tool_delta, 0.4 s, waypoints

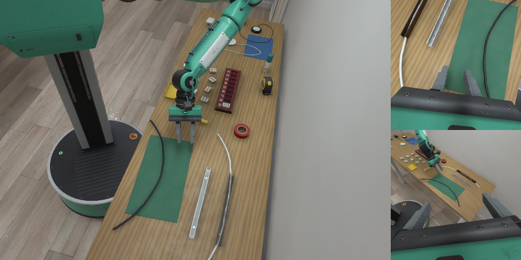R -393 471 284, 79 53 30, 50 -28 -82, 110. L 28 824 595, 6 82 -56, -99 11 5, 34. Camera 1695, 6 79 61, 100 -8 0

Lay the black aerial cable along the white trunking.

R500500500500500500500 L478590497500498477500
